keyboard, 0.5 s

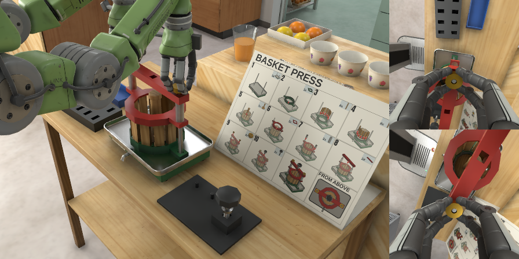R -34 473 841, 0 100 -1, 35 1 94, 5, tips 19 -10 146, 18 11 146, -18 11 146, -18 -11 146. L -174 474 1006, 0 100 -1, 66 1 75, 6, tips 19 10 146, 18 -12 147, -18 -12 147, -18 12 146. Base. Camera 728, 0 58 81, 100 -1 0

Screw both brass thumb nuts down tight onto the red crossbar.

R> e57 x1 index 0 3 1 middle 0 1 0 ring 0 -1 0 L> f1 e56 x2
